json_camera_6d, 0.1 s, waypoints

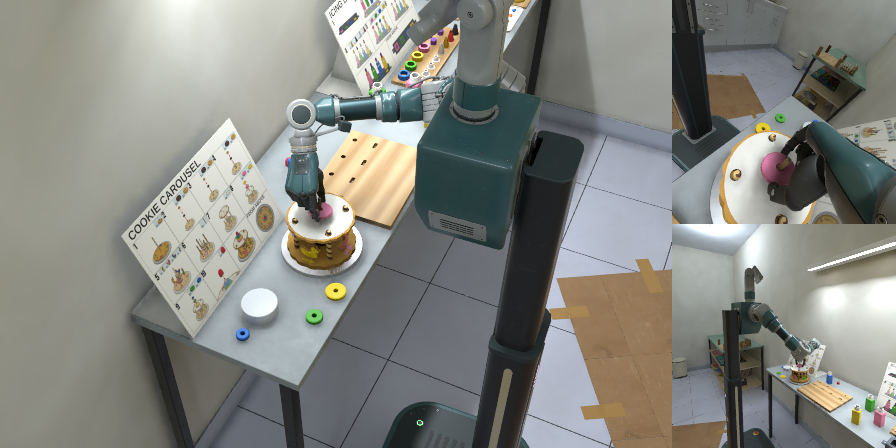R -39 -36 1982, 23 70 67, -19 71 -67, 28, tips 15 17 124, 16 74 125, 7 45 63, -11 43 56, -22 42 51. Base. Camera 1530, -2 -70 -72
{"arm": {"position": [-0.039, -0.036, 1.982], "rotation": [0.953, -0.026, -0.303, -0.195, 0.712, -0.675], "gripper": 0.028, "thumb": [0.015, 0.017, 0.124], "index": [0.016, 0.074, 0.125], "middle": [0.007, 0.045, 0.063], "ring": [-0.011, 0.043, 0.056], "little": [-0.022, 0.042, 0.051]}, "base": [0.000, 0.000, 0.000]}

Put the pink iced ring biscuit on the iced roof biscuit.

{"arm": {"position": [-0.039, -0.031, 1.988], "rotation": [0.954, -0.024, -0.300, -0.194, 0.712, -0.675], "gripper": 0.014, "thumb": [0.016, 0.024, 0.123], "index": [0.016, 0.067, 0.124], "middle": [0.007, 0.045, 0.063], "ring": [-0.011, 0.044, 0.056], "little": [-0.021, 0.042, 0.050]}, "base": [-0.001, 0.001, 0.000]}
